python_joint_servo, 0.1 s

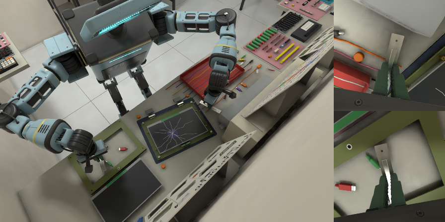R joints 122 61 -92 108 89 -88 52, 497 -327 49, 0 0 -100, -9 -100 0, 7. L joints 137 48 -112 100 98 -77 72, 535 274 44, 0 0 -100, 40 -92 0, 7. Torso joints 334. Base. Camera 899 -174 907, -45 24 -86, 52 86 -4
right.servo_j([2.134, 1.069, -1.602, 1.879, 1.562, -1.542, 0.899])
right.gripper.move(0.007)
left.servo_j([2.384, 0.839, -1.959, 1.739, 1.706, -1.348, 1.259])
left.gripper.move(0.007)
torso.move(0.334)
base.move(0.000, 0.000, 0.000)

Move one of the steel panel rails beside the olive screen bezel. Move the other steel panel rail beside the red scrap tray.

right.servo_j([2.094, 1.124, -1.607, 1.865, 1.531, -1.512, 0.833])
right.gripper.move(0.000)
left.servo_j([2.356, 0.855, -1.968, 1.738, 1.683, -1.325, 1.267])
left.gripper.move(0.000)
